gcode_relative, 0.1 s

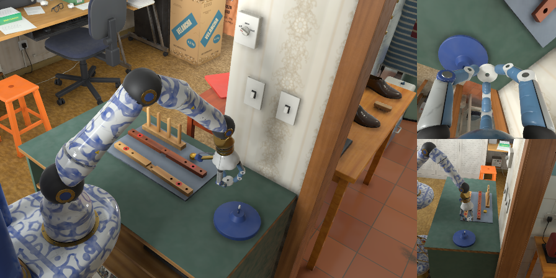R 547 -220 146, 19 -6 -98, 98 11 18, 34, tips 0 -24 147, 22 13 146, -22 13 147. Base. Camera -348 -728 1114, 65 44 -61, 61 -79 8

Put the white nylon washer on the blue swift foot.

G91 G1 X-1.1 Y-19.8 Z-1.6 A1.1 B2.5 C-0.1 S19.1
